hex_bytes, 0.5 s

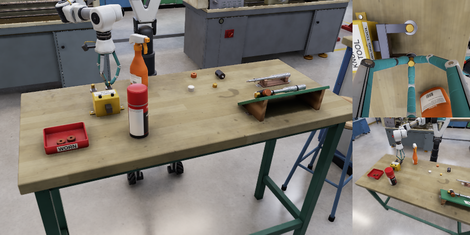R -285 653 1310, 0 100 0, 19 0 98, 12, tips 0 -12 199, 10 6 200, -11 7 200. Base. Camera 1714, 1 54 84, 100 -3 0

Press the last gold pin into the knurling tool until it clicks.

7FF8126BE87E7C8800C1A8007168048C987480673D871806800800800
